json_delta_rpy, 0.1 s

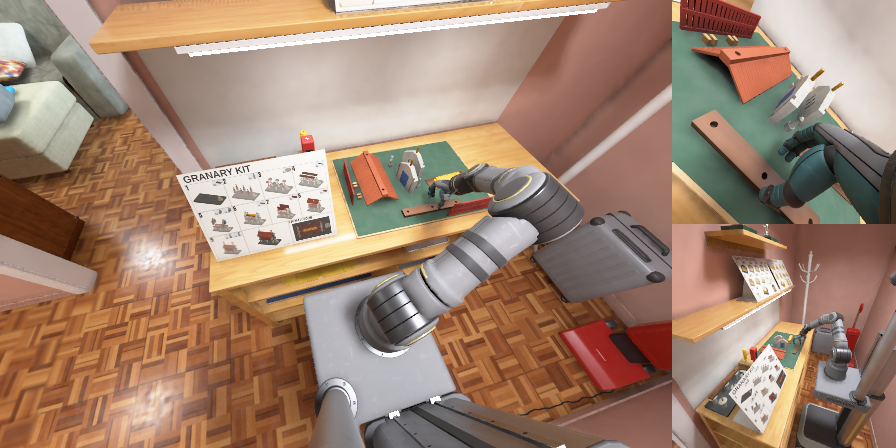R 407 -347 61, -12 1 -99, 99 -3 -12, 45, tips 12 11 105, 18 68 106, 3 68 106. Base. Head -15 58. Camera 6 140 716, 51 -14 -85, -26 -97 0

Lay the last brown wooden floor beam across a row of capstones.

{"arm": {"position": {"x": -0.2, "y": -0.2, "z": -0.8}}}
